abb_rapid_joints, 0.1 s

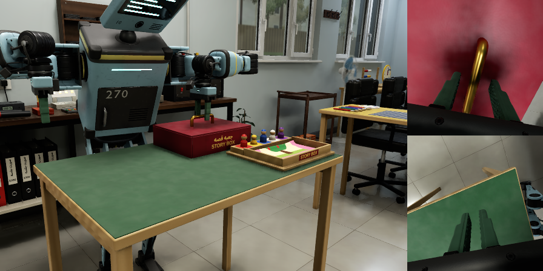R joints 118 67 -75 109 94 -102 -48, 470 -364 172, 0 1 -100, -100 -1 0, 15. L joints 125 56 -92 133 93 -90 -3, 379 218 118, -1 -1 -100, -98 -18 1, 46. Torso joints 360. Base. Camera 1509 -438 343, -84 49 -23, 50 86 1
T_ROB_R: MoveAbsJ [117.7,66.9,-74.5,109.4,93.9,-102.3,-47.7], vmax, fine, tool0;
T_ROB_R: g_MoveTo 14.5;
T_ROB_L: MoveAbsJ [124.6,56.2,-91.5,133.2,93.4,-89.6,-2.8], vmax, fine, tool0;
T_ROB_L: g_MoveTo 45.6;
Set_torso [359.7];
Set_base [0.0,0.0,0.0];

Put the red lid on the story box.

T_ROB_L: MoveAbsJ [124.7,56.2,-91.5,133.2,93.6,-89.7,-2.8], vmax, fine, tool0;
T_ROB_L: g_MoveTo 5.7;
Set_base [0.1,0.1,0.0];
